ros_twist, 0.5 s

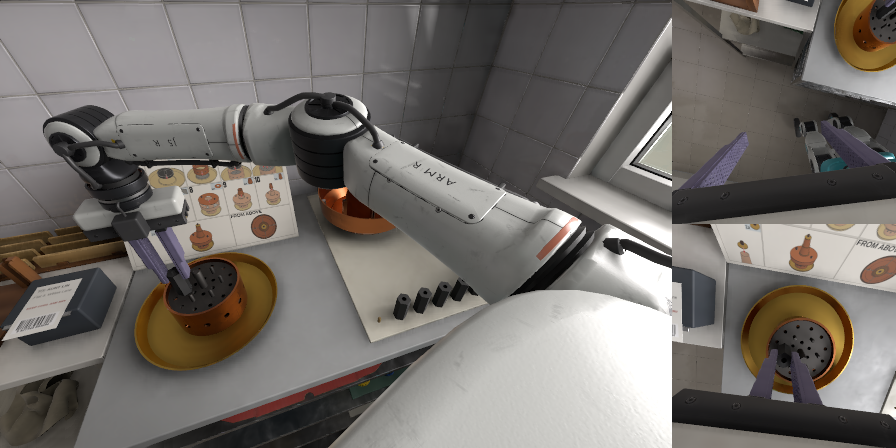R 569 -19 987, -1 0 -100, -35 -94 0, 23. L 331 290 1129, 0 0 -100, 0 -100 0, 128. Base. Head -40 40. Camera 135 -54 1367, 59 -49 -64, -64 -77 0

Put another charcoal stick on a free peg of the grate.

right_twist: {linear: {x: 0.000, y: 0.000, z: 0.014}, angular: {x: 0.00, y: 0.00, z: 0.00}}
right_gripper: {position: 0.038}
left_twist: {linear: {x: 0.000, y: 0.000, z: 0.000}, angular: {x: 0.00, y: 0.00, z: 0.00}}
left_gripper: {position: 0.128}
cmd_vel: {linear: {x: 0.000, y: 0.000}, angular: {z: 0.000}}
head: {pan: 0.00, tilt: 0.00}
